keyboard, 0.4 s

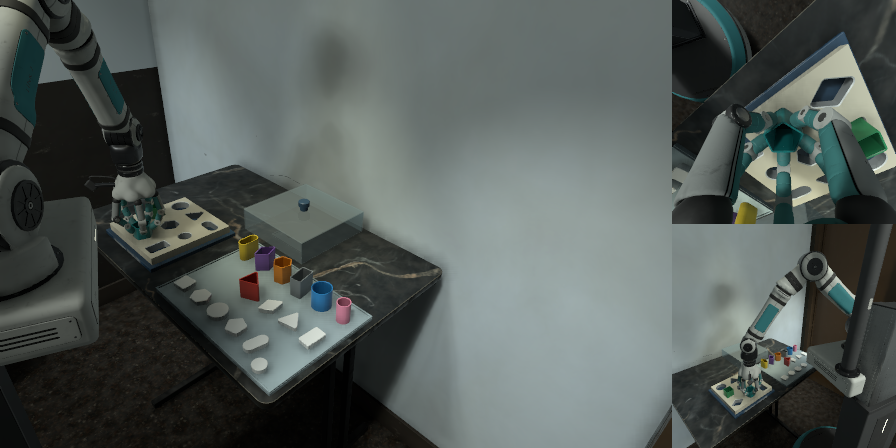R -479 643 1033, 0 100 0, 70 0 71, 35, tips 0 -26 146, 24 -8 147, 15 20 146, -15 20 147, -25 -8 146. Base. Camera 1455, 2 51 86, 100 -4 0

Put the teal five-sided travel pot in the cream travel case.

> d1 f2 x15
